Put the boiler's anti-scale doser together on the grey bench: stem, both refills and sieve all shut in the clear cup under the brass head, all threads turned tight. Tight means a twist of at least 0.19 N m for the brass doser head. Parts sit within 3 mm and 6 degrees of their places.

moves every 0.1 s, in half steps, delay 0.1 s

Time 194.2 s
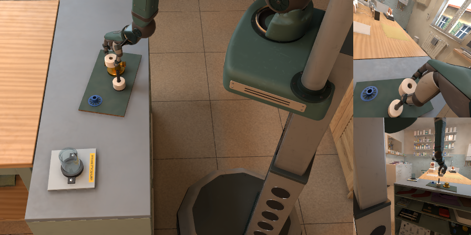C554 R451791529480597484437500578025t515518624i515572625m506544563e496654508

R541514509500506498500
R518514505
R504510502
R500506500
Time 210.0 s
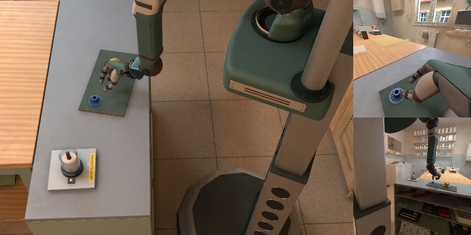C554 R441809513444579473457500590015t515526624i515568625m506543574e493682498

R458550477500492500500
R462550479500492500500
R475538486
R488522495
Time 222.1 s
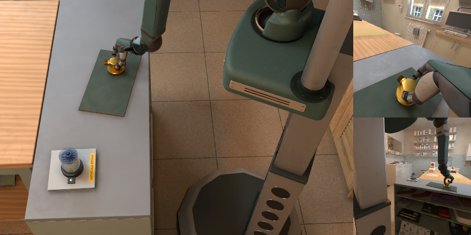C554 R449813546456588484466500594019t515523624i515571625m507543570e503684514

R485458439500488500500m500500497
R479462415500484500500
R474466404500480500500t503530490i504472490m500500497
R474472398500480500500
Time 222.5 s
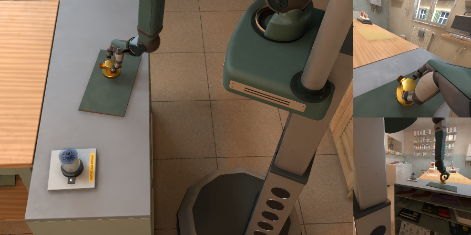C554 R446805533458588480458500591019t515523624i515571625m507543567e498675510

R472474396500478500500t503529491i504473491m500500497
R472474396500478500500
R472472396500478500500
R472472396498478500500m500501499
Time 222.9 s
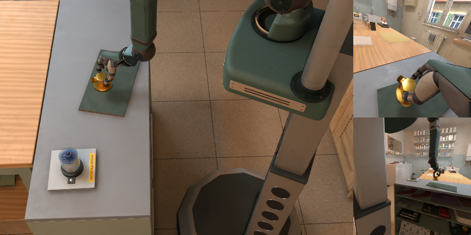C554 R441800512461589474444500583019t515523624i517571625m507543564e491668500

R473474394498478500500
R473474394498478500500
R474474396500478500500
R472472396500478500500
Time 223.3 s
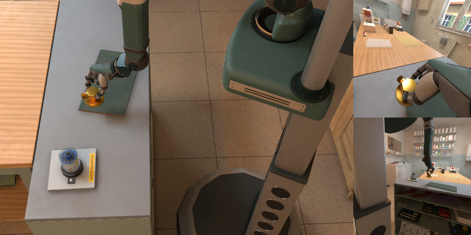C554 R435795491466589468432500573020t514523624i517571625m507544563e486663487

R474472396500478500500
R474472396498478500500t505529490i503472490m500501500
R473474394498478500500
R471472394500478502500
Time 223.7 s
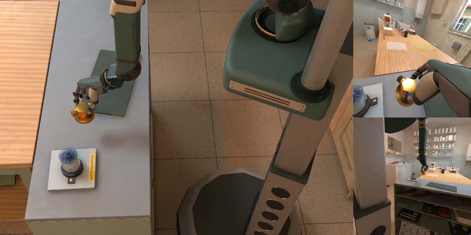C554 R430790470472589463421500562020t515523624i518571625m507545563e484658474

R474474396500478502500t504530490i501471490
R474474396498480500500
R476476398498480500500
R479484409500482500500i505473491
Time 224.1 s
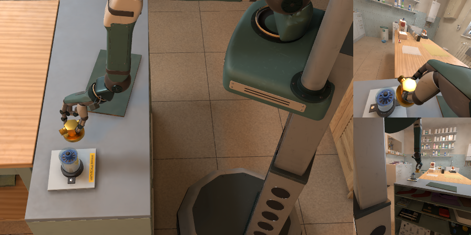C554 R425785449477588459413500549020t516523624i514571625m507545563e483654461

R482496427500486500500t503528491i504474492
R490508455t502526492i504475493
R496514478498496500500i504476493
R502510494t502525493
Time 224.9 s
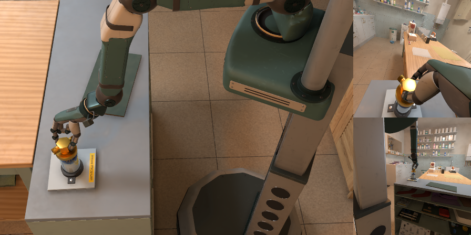C554 R422786436481588457409500542020t516523624i515572625m507545563e484657452

R502496500t502525492i504475492
R502498500
R504502502500500500500t501526492i503474491
R506506502t502528492i504472491
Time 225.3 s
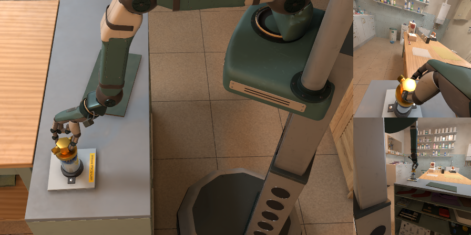C554 R422786435481588457409500542020t516523624i515571625m507545563e484657452

R504510502t502528491
R502512502t502528491
R500514502i502473491
R500512500
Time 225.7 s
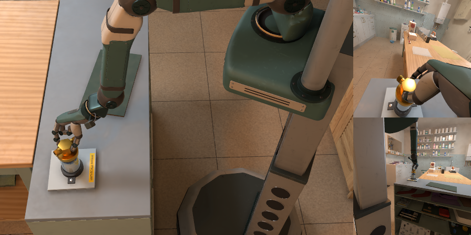C554 R422789436481588457409500542020t515523624i517571625m507545563e484659452

R502512500
R500508500
R500506500t503527492i504474492
R500504502
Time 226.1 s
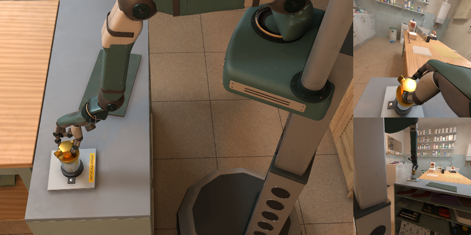C554 R422792436481588457409500542020t515523624i514571625m507545563e484662452

R502502502t503526492i504476492
hold
Rt502524493i504477493
Rt502525493i504475493
R502500502t501520495i503480495
R502500500502498500500t500507499i500493499
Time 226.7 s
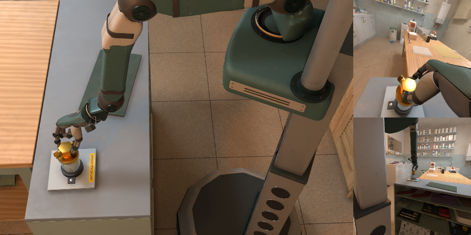C554 R422792436481588457409500541020t516523624i515571625m507545563e484663452

R502500500504496498500t500499500i500501500
R502500500506494498500t500497500i500503500
R502500500508494495500t500495500i500505500
R502498500508492495500t499482499i500517499m500499505
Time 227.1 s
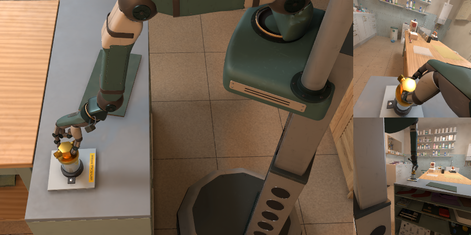C554 R422792436482590459408500539023t516521625i515574625m507545563e484662452

R500496498508492497500t499473500i500530499m500498507
R498488498510490497500t500474499i501525499m500498507
R498476500514486495500t500481498i501515498m500500506
R506466504520480494500i501504499m500500505
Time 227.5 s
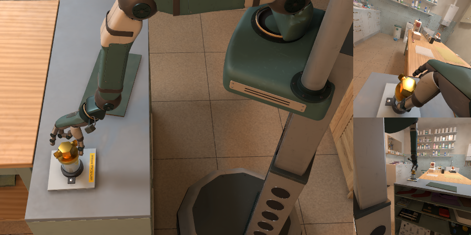C554 R422792436487592464406500534061t515496625i514602625m507543569e484661452

R515464509524474494500
R523470516526472494500
R528480522526472496500
R532488523526472496500
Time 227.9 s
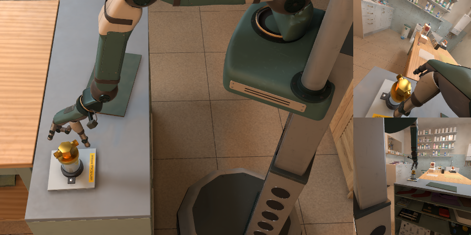C554 R425785438495597477401499517071t515488623i515605624m507543574e484651452

R532494522524472498500
R530500520522474498500
R523504516518478499500
R515506511512484499500
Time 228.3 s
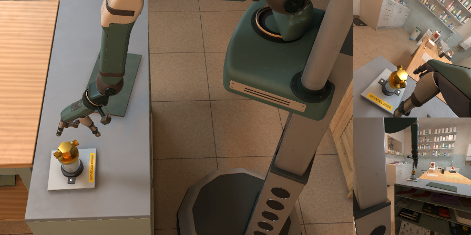C554 R432784443500600494400500497072t515488623i515606624m507543574e485647454

R506508504506492500500
R502506500502496500500
hold
hold
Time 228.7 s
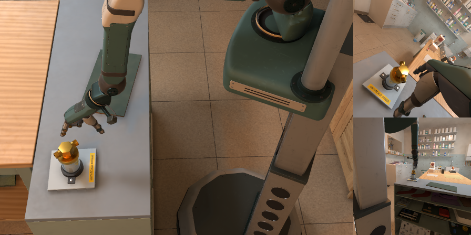C554 R434785445500600500401500490072t515488623i515606624m507543574e485647454

R498522500
R498542500
R500544502
R506528502500500502500
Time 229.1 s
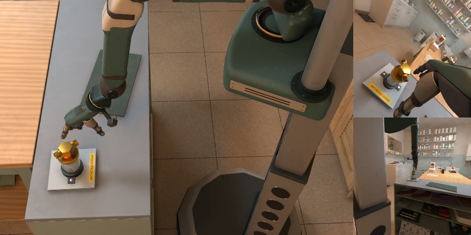C554 R434789445500600500401500489072t515488623i515606624m507543574e484652454

R522512502
R538504497
R548500478500494500500
R550502454500488500500
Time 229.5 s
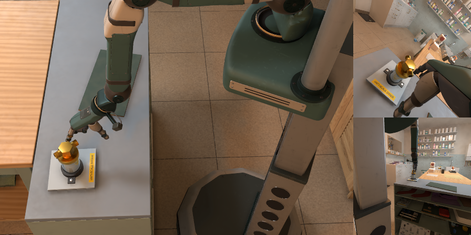C554 R438793445500600500401500489072t515488623i515606624m507543574e484654454

R527502432500484500500
R490500423500484500500
R451500436500488498500i502500500
R427500460
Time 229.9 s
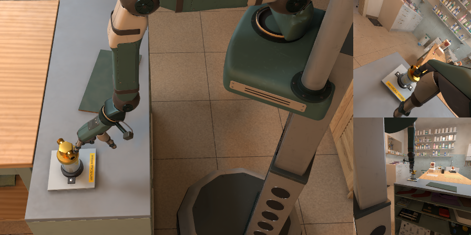C554 R442793433499600500402499480071t515488623i515605624m507543574e485654446

R420500498500504500500
R428498534500510502500i500505498
R459500564500514502500
R492500577500516502500i499507497
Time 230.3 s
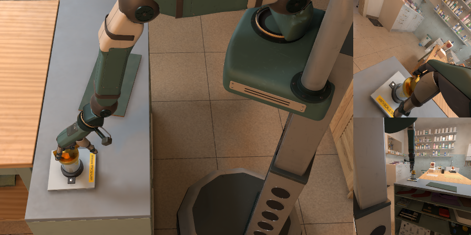C554 R428794432500600500402500481069t515488623i516601625m507543574e485658447

R532500572500514500500i499507497
R563500555500510500500i499507497
R580500520500502500500
R581502485500494500500
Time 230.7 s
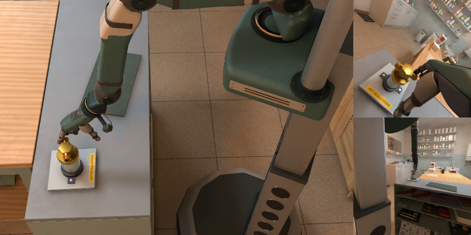C554 R432794445500600500401500490072t515488623i516606624m507543574e484656454

R558502451500486500500
R528502429500484498500i500503499
R488502425500484498500
R454502431500488500500
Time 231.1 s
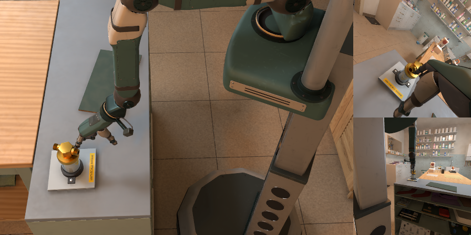C554 R444794437499600500401499483072t515488623i514606624m507543574e484654448

R427500460
R417498495500502500500i501503499
R431498536500510500500
R457500564500514500500
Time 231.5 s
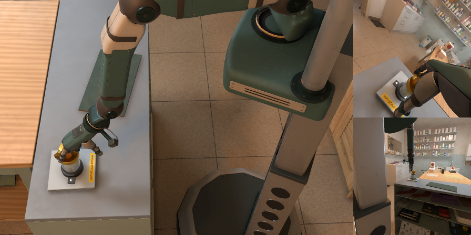C554 R431794429500600500402500478073t515488623i515608623m507543574e485658445

R494500577500516500500i499500500
R528500574500514502500i499498500
R560500553500510502500i499497501
R580500524500502500500i499496501
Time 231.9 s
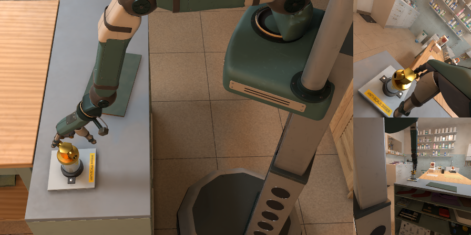C554 R428794442500600500401500488074t515487623i516610622m507543574e484658453

R579502486500494500500
R562502453500488500500i500495502
R526502430500484498500i501496502
R492502420500484498500
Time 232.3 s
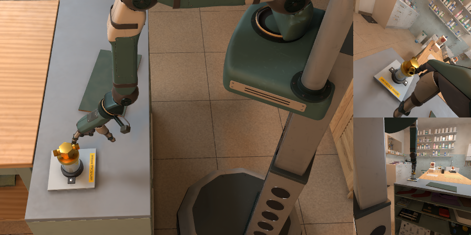C554 R443794441499600500401499486073t515487623i514607623m507543574e484655451

R454502433500488500500i502498501
R428500458500494500500
R419498496500502500500
R428500530500510500500i501504499
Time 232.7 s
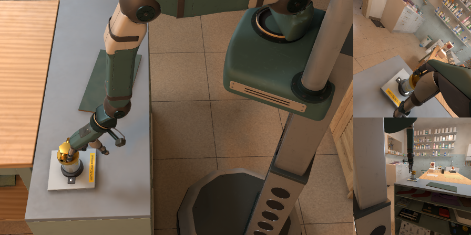C554 R436795429500600500402500478070t515487623i515601625m507543574e485657444

R455500562500514500500
R488498575500516500500i500504498
R528498570500514502500i499503499
R559500553500508502500i498502499
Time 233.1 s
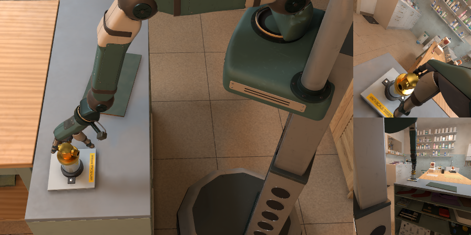C554 R426795439500600500401500486072t515487623i517605624m507543574e484659451

R564502527
R552502504
R535502491500498498500i499499500
R523502492
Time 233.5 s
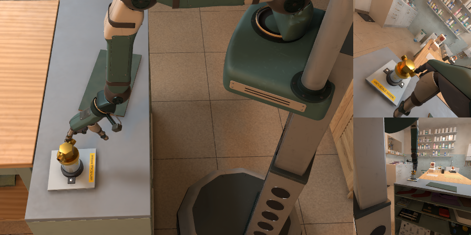C554 R437795445499600500401499489074t515487623i515609622m507543574e484656454

R516500495i501494502
R512502495500498500500i502493503
R508502495i503492504
Ri504491504
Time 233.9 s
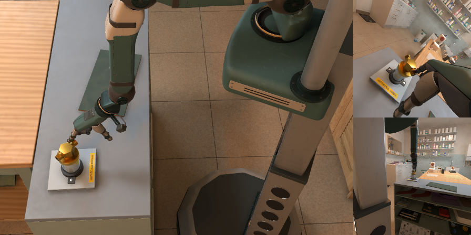C554 R439794444499600499401499489075t515487623i513611621m507543574e484655453

Ri504490504
Ri504489504
R507502493i504488505
R507500491502496498500i505487505
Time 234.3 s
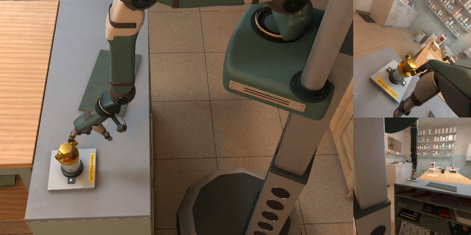C554 R439795444499600499401499489074t515487623i513610622m507543574e484655453

R509500489i505486505
R511502487
Ri505486505
Ri505486505
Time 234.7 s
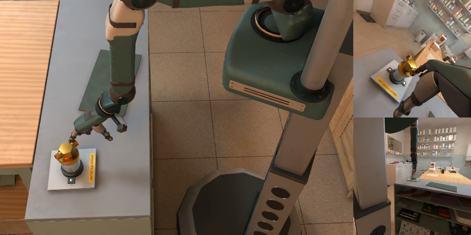C554 R439794444499600500401499488073t515487623i514608622m507543574e484655453

R509502489i506485505
hold
Ri506485505
hold
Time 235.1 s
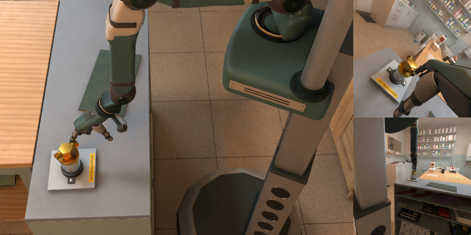C554 R439794444499600500401499489072t515487623i515606623m507543574e484655453

hold
R502502494
R494498498502500498500
R498482498500502498500
R504466498496504498500
